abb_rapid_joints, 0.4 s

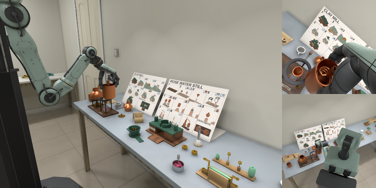R joints -41 7 132 2 -102 -3, 410 319 231, 0 -1 -100, 71 71 0, 84, tips 20 5 149, 31 107 150, 8 108 150, -13 51 67. Torso joints 674. Base. Camera 740 -779 486, -9 96 -27, 100 9 -1
MoveAbsJ [-40.6,6.5,132.3,2.3,-102.1,-3.2], vmax, fine, tool0;
g_MoveTo 83.7;
Set_thumb [19.9,4.5,148.9];
Set_index [31.2,107.0,149.7];
Set_middle [8.2,107.7,149.6];
Set_ring [-13.5,51.2,67.1];
Set_torso [674.4];
Set_base [0.0,0.0,0.0];

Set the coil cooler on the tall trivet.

MoveAbsJ [-52.3,7.4,130.0,-4.4,-101.1,5.0], vmax, fine, tool0;
g_MoveTo 69.3;
Set_thumb [21.5,37.5,146.3];
Set_index [29.9,89.5,149.1];
Set_middle [8.0,91.2,147.7];
Set_ring [-13.4,51.3,67.1];
Set_base [-0.3,0.0,0.0];
